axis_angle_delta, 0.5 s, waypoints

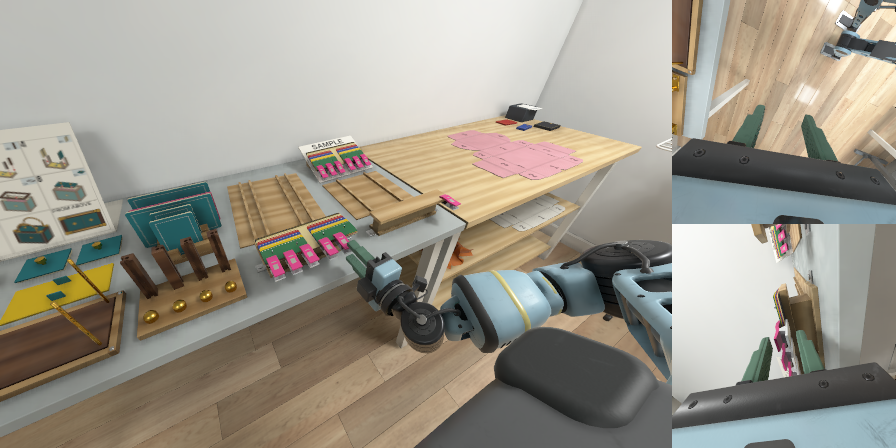R 541 -277 63, 100 5 3, 3 2 -100, 34. L 356 359 212, 0 -1 -100, -98 -18 0, 52. Base. Camera 207 -43 467, 68 -39 -62, -50 -87 0

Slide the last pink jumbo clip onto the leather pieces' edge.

right position: -1.6 -19.1 0.2; rotation: -0.47 0.88 0.04 1.7
left position: 0.0 0.0 0.0; rotation: 0.10 -0.95 0.29 0.1
base: 0.0 0.0 0.0
